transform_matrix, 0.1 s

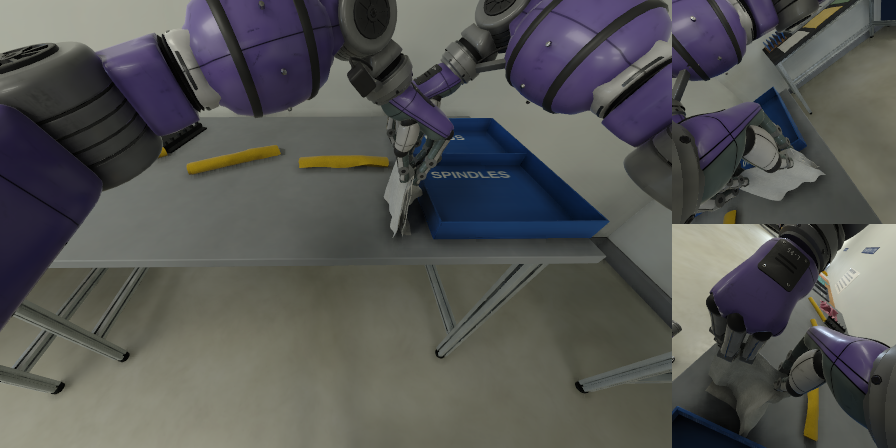R 617 -132 1010, 0 2 -100, 0 100 2, 0, tips 16 36 125, 21 52 126, 4 48 127, -12 47 122. L 523 -128 1010, 0 0 -100, 0 100 0, 0, tips 13 -35 125, 22 -51 126, 3 -50 126, -12 -47 122. Base. Head 0 46. Camera 187 0 1241, 70 0 -72, 0 -100 0
right matrix: -1.000 0.004 0.001 0.617 0.004 1.000 0.019 -0.132 -0.001 0.019 -1.000 1.010; gripper: 0.000; thumb: 0.016 0.036 0.125; index: 0.021 0.052 0.126; middle: 0.004 0.048 0.127; ring: -0.012 0.047 0.122
left matrix: -1.000 0.004 -0.002 0.523 0.004 1.000 -0.001 -0.128 0.002 -0.001 -1.000 1.010; gripper: 0.000; thumb: 0.013 -0.035 0.125; index: 0.022 -0.051 0.126; middle: 0.003 -0.050 0.126; ring: -0.012 -0.047 0.122
base: 0.000 0.000 0.000
head: 0.000 0.800

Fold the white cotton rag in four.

right matrix: -1.000 0.003 0.000 0.617 0.003 1.000 0.016 -0.138 0.000 0.016 -1.000 1.014; thumb: 0.015 0.048 0.121; index: 0.020 0.045 0.124; middle: 0.005 0.044 0.124
left matrix: -1.000 0.003 -0.001 0.523 0.003 1.000 -0.002 -0.134 0.001 -0.002 -1.000 1.013; thumb: 0.016 -0.049 0.121; index: 0.021 -0.044 0.123; middle: 0.004 -0.046 0.123; ring: -0.012 -0.047 0.121
head: 0.000 0.798
